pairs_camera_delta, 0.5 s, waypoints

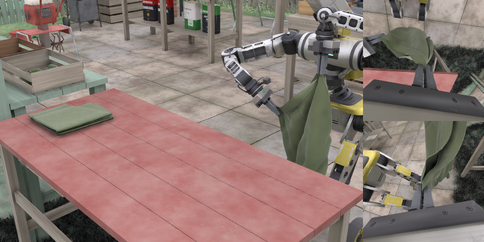R 421 -41 1971, 71 71 -2, -47 44 -77, 4. L 532 -191 1718, -1 95 31, 56 26 -79, 4. Base. Camera 1609, -3 -91 -40

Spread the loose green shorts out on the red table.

R: position x=-26 y=-31 z=+8 rotation rx=+5.5 ry=-0.5 rz=+8.8 grip=+2 | L: position x=+2 y=+14 z=-1 rotation rx=+0.6 ry=-18.7 rz=-7.0 grip=-4 | base forward=+0 left=+0 turn_left=+0.0
